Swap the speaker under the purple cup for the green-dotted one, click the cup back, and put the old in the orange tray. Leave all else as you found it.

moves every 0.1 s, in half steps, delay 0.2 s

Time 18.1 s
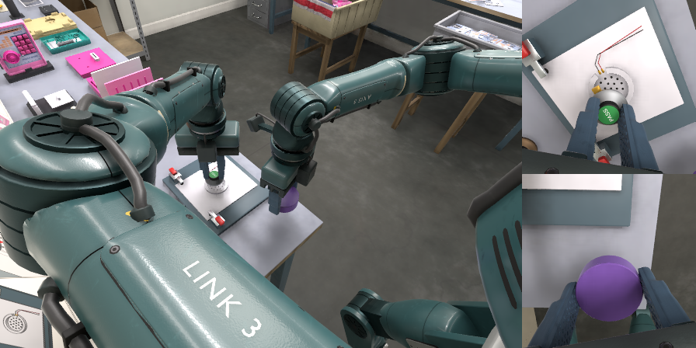C550 R516618334500600500553500585058e581566371 L479621350500600500600500502020e475540279

hold
hold
hold
L501504502
L501508502500502500500
L503510501
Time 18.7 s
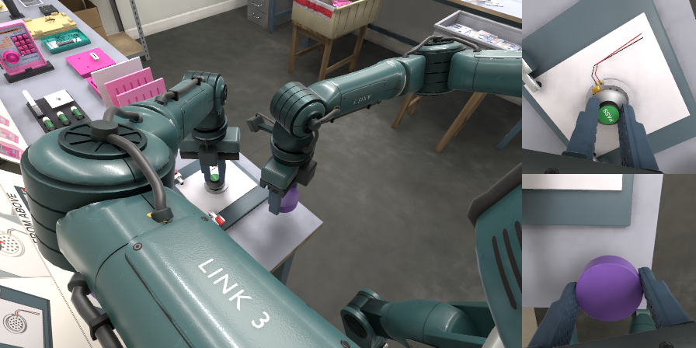C550 R516618334500600500553500585058e581566371 L479623350500600500600500502020e476542280

L500510500
L500510500
L500510500
hold
L500504500
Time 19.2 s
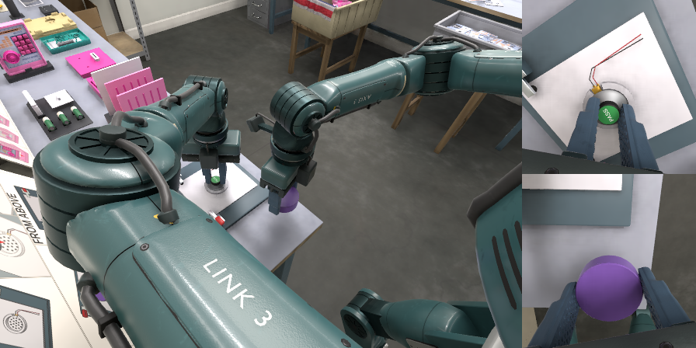C550 R516618334500600500553500585058e581566371 L479626350500600500600500501020e477544280

L500502500
hold
hold
L500500500
L500500500500500500516
L500498500
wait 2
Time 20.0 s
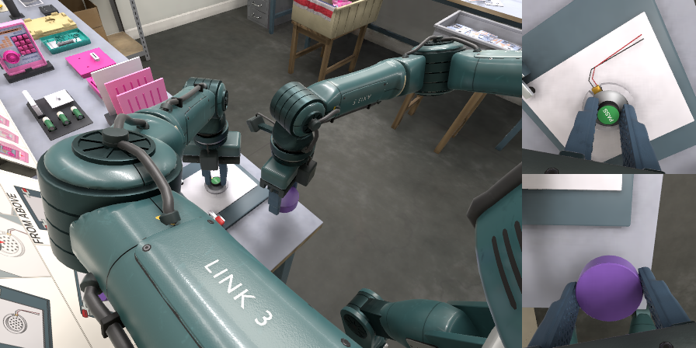C550 R516618334500600500553500585058e581566371 L479626350500600500600500501036e477544280

L500498500500500500514
L500484500
L500468500
L498460501
L500466500
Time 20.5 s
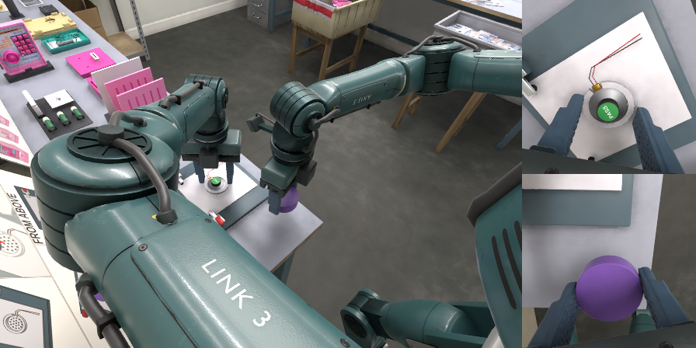C550 R516618334500600500553500585058e581566372 L479622350499600500600501501050e476542280

L500478500
hold
hold
L500500500
L499500498e500492500
L489502485
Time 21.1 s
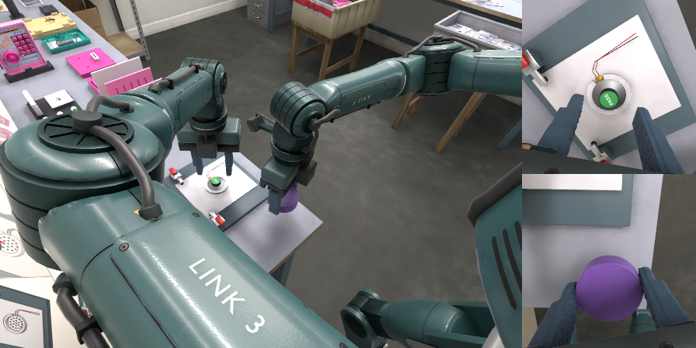C550 R516618334500600500553500585058e581566371 L479618350500600500600500501050e475539279

L476502467
L458504444
R496500500 L447506429
R483500507500502500500 L438508418e453490428
R465500516500506500500 L436508414e457486423
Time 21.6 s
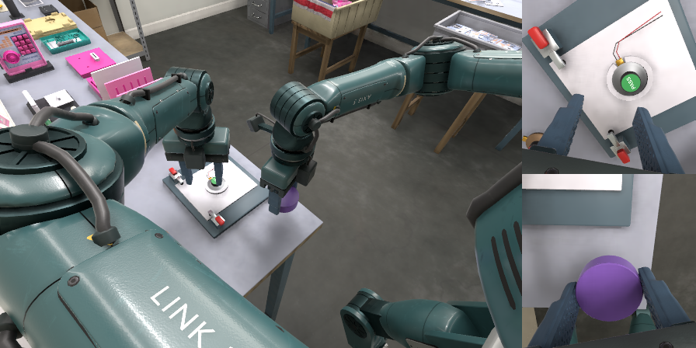C550 R515618334500600500553500585058e581566371 L470619338500600500600500501050e468538270

R441500525500512500500 L437508416e464488422
R422500534500514500500 L444508424
R410498541500516500500 L455506438
R405498544501518502500 L468504456
R407498543501518502500e433484453 L483502480
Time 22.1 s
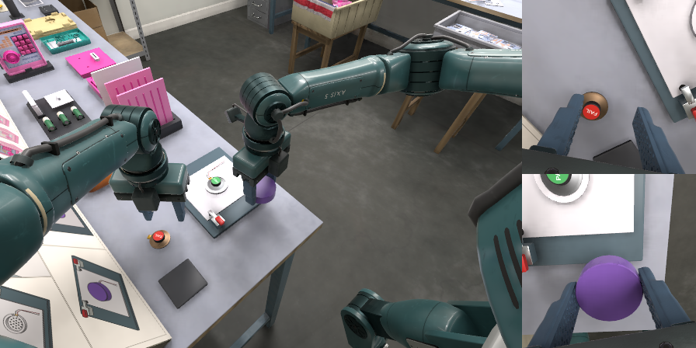C550 R500618341501600500561500579058e570563366 L457621320500600500600500501050e459535251

R414502539501516502500 L496500493
R432514530501512502500
R454524520501508502500
R477534511
R491534505
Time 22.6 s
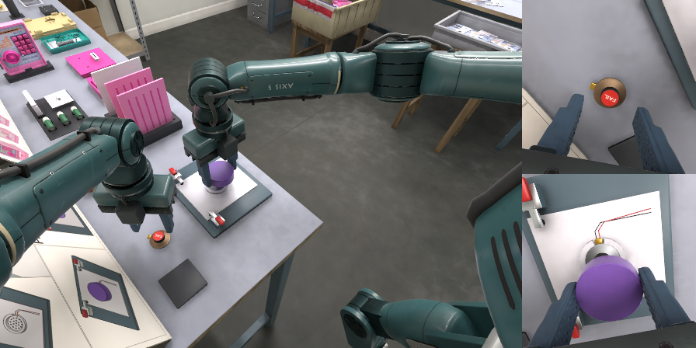C550 R481620350501600499571500571058e555559354 L455621317500600500600500501050e458536249

R498524501
R500508500
hold
hold
R500506500
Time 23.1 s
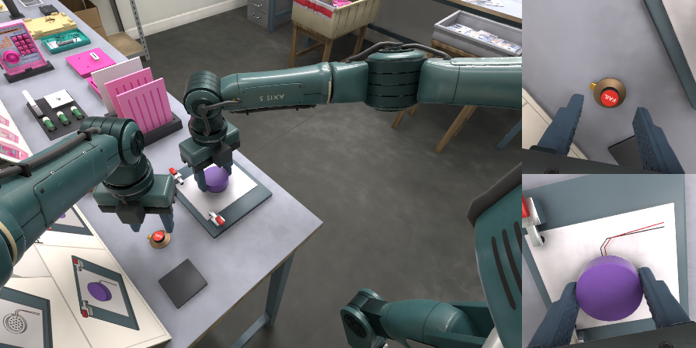C550 R480625350500600500571500571058e554561352 L455621317500600500600500501050e458536249

R500510500
R502514499
R500514500
R500516500
R500514500
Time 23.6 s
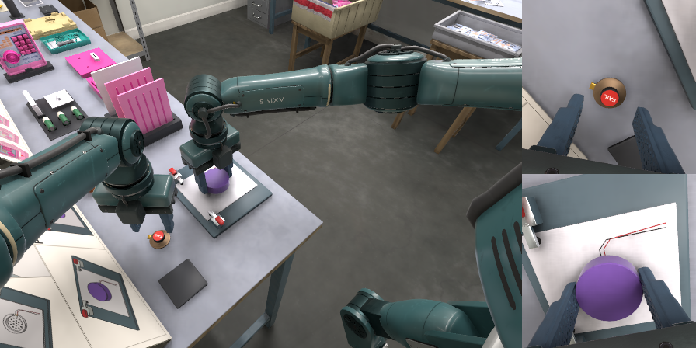C550 R480627351500600500571500571058e554561351 L455621317500600500600500501050e458536249

hold
hold
R500504500
R500498500
hold
hold
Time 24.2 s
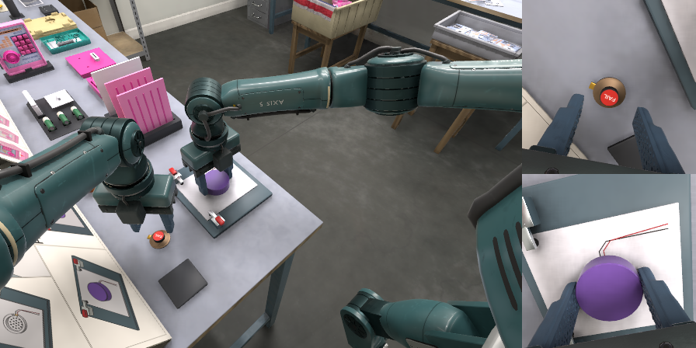C550 R480628350500600500571500571058e554562351 L455621317500600500600500501050e458536249

hold
hold
R500500500500500500516
hold
hold
hold
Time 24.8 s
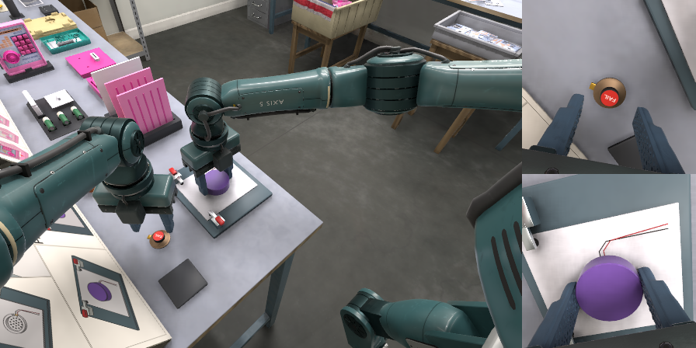C550 R480628350500600500571500571069e554562351 L455621317500600500600500501050e458536249

hold
hold
R500480500 L500512500502500499486
R503458498 L500524500
R523438491 L500530500
R546434480 L501530502e504510514
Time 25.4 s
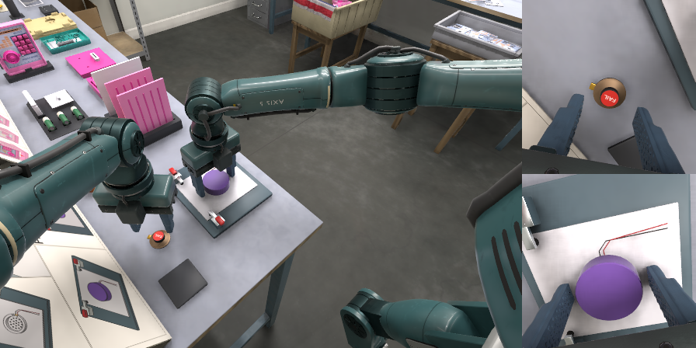C550 R480625350500600500571500571074e555560353 L455622317500600500600500501045e458537249

R571442470 L502530499
R583462463e561514553 L500524500500498500464
R573476467 L502516499
R553486476
R528492488
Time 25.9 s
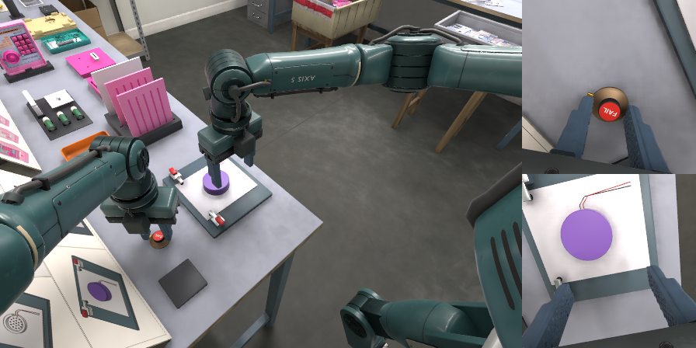C550 R495612344499600500571500571074e568561366 L455629317500600500600500501023e459540251

hold
hold
hold
hold
L500488500
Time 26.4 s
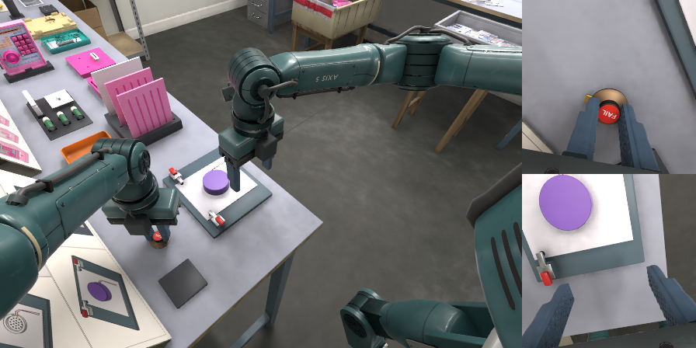C550 R500610342500600500571500571074e570561367 L455629317500600501600500501021e459540251

L498470501
L492448507
L485440514
L465454532
L446476550
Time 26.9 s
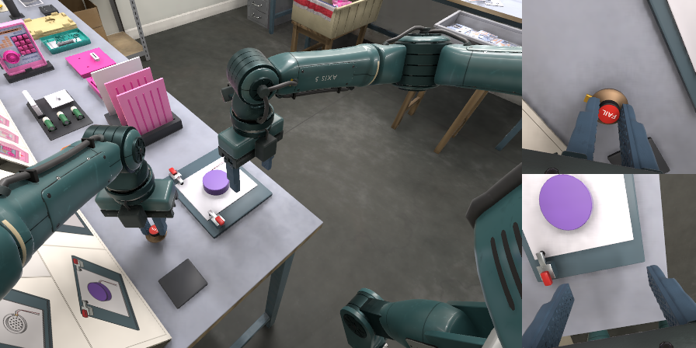C550 R500610342500600500571500571074e570561367 L453621319500600501600500501021e458536249

L439494559
L442498555e530518571
L455500542
L469498530
L483502515
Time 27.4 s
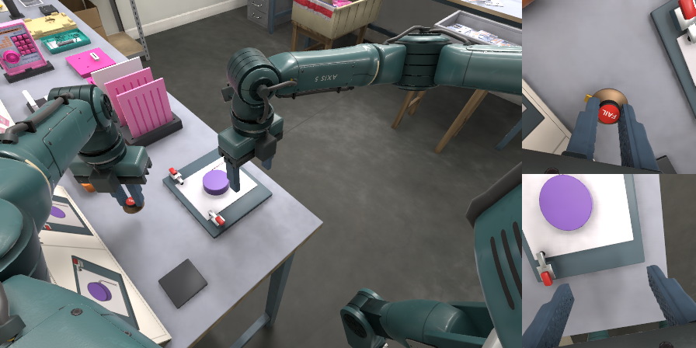C550 R500610342500600500571500571074e570561367 L440617331501600500600499502021e464540264

hold
hold
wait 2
L499500498 B500500499
L497500495 B500500498
L497498490 B500500496
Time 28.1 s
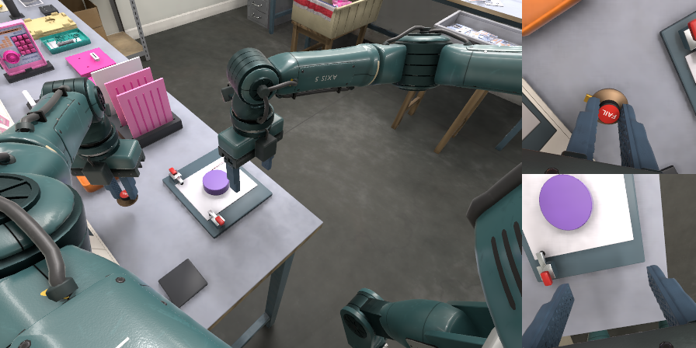C550 R500610342500600500571500570074e570561367 L438617333500600500600500501021e466541267

L495498487500498500500 B501500494
L493500483498496501500 B501500492
L492502479498496501500 B501500490
L493500476500496500500 B501501489
L491498473500494500500 B501501488
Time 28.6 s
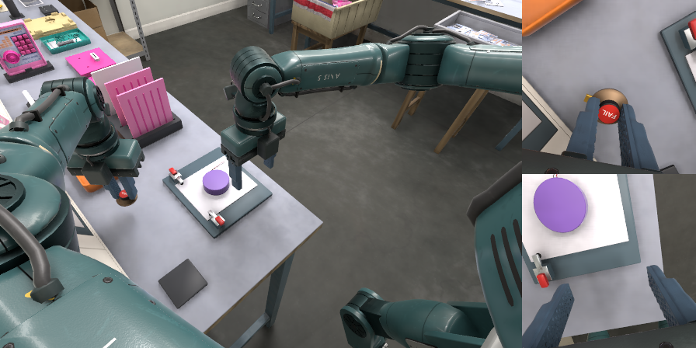C550 R501610344500600500573500569074e573561368 L438617333500600500600500501021e464540266

L486500469500494500500 B502500486
L487502466500494500500 B502500484
L489500465500494500500 B502500483
L486500460500492500500 B502500482
L484498456500492500500 B502500481
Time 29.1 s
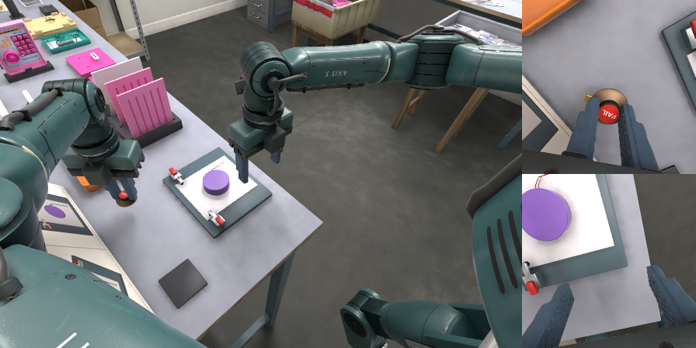C550 R505610348500600500576500565074e578561369 L438617333500600500600500501021e459539265

L484500456499492498500e485486462 B502501479
L483500454499492498500 B502501478
L481500451500492500500 B503500478
L481500448500490500500 B503500477
L481500448500490500500 B503500476
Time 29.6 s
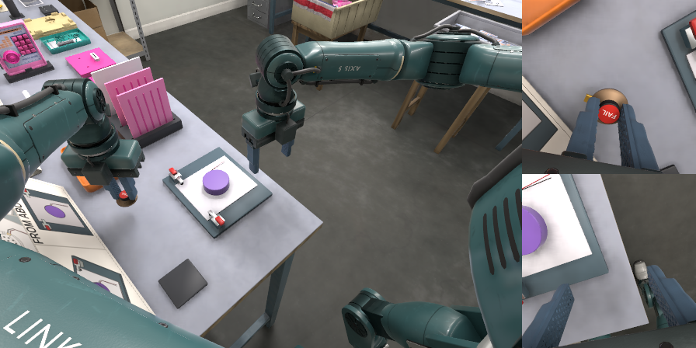C550 R511610355500600500581500559074e585561369 L438617333500600500600500501021e454536264

L481500448500490500500 B502500475
L480500447500490500500 B502500475
L481500444499490498500 B503501474
L479500445499490498500 B503501475
L479500445500490500500 B503500475
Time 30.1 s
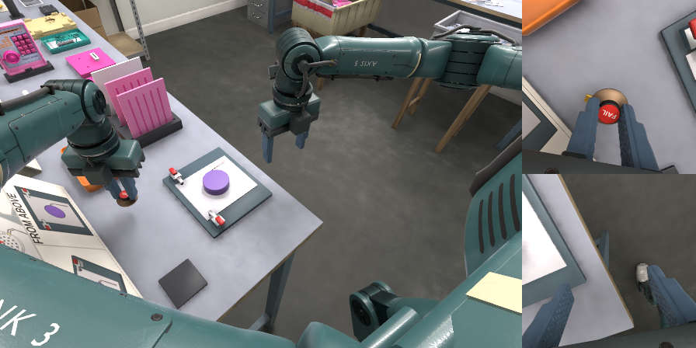C550 R518610361500600500585500552074e594561369 L438617333500600500600500501021e449535264

L479498445500490500500 B503500474
L480498447498490501500e489490453 B503500474
Re498498501 L479500445498490501500e492490454 B503501474
L480502447500490500500e492492451 B503500476
L481500448500490500500 B502500476
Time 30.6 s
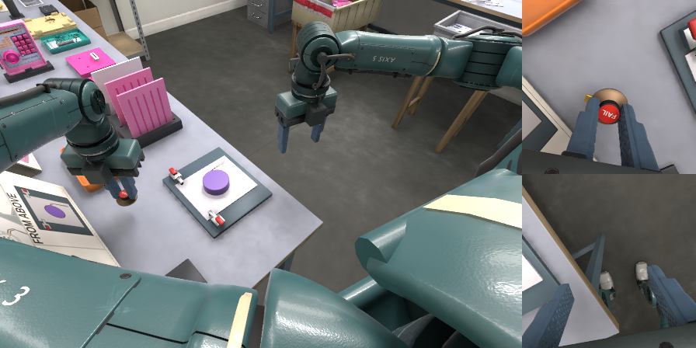C550 R528610368500600500590500543074e603561369 L438617333500600500600500501021e445533264

L482498450500490500500 B502500476
L482498450500490500500 B502501477
L482500453500492500500 B503501478
L484502456499492498500 B503500479
L485500458500492500500 B502500480
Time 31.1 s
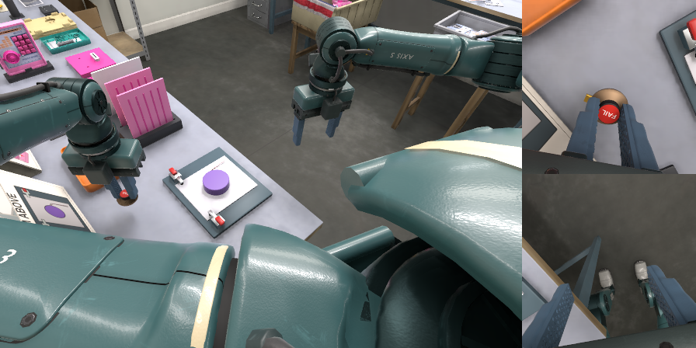C550 R535610372500600500593500536074e611561368 L438617333500600500600500501021e442533264

L486500460500492500500 B502500481
L487500461500494500500 B502500483
L486500464500494500500 B502500484
L487500470498494501500 B501500485
L488500472500494500500 B501501486
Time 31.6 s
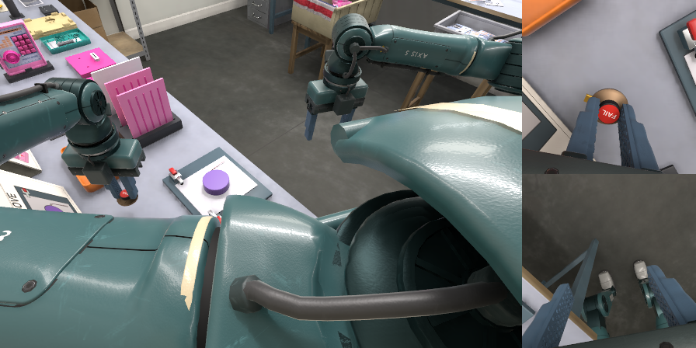C550 R542610376500600500595500530074e617561366 L438617333500600500600500501021e441534264

L490500476500496500500 B501501488
L491500477500496500500 B502500490
L494500482 B501500492
R500500500 L495500487500498500500 B501500493
L496500489500498500500 B500500495
